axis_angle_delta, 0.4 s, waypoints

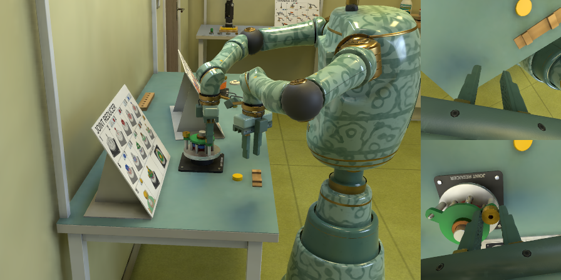R 473 70 934, 0 -1 -100, -21 98 -1, 25. L 331 240 965, 0 -1 -100, -71 -70 0, 30. Base. Camera 307 1572 1538, 10 -92 -37, -99 -11 2

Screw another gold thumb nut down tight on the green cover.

right position: -0.1 0.0 0.0; rotation: -0.01 -0.02 -1.00 55.1; gripper: 0.0
left position: 0.1 0.0 0.0; rotation: 0.68 0.72 0.15 0.3
base: 0.0 0.0 0.0
